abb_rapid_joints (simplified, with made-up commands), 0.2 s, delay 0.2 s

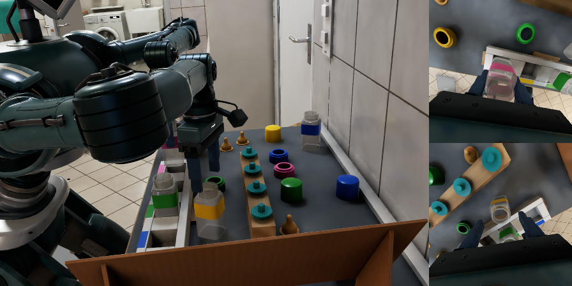R joints 105 40 -98 123 -80 85 -76, 356 -122 149, 0 0 -100, -39 -92 0, 76. L joints 98 39 -90 140 97 -89 101, 265 110 142, 1 0 -100, 0 -100 0, 51. Torso joints 304. Base. Camera 398 -808 509, -3 92 -39, 100 -1 -8
T_ROB_R: MoveAbsJ [104.6,40.3,-98.3,122.9,-80.0,85.0,-75.7], v10, fine, tool0;
T_ROB_R: g_MoveTo 75.7;
T_ROB_L: MoveAbsJ [97.8,39.1,-89.6,140.3,97.3,-88.8,100.9], v10, fine, tool0;
T_ROB_L: g_MoveTo 51.4;
Set_torso [304.3];
Set_base [0.0,0.0,0.0];

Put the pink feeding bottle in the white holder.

T_ROB_R: MoveAbsJ [104.5,40.3,-98.3,122.7,-80.1,84.9,-76.4], v10, fine, tool0;
T_ROB_L: MoveAbsJ [97.4,39.0,-89.6,140.1,97.3,-88.5,101.2], v10, fine, tool0;
T_ROB_L: g_MoveTo 49.0;
Set_base [-0.1,-0.1,0.0];
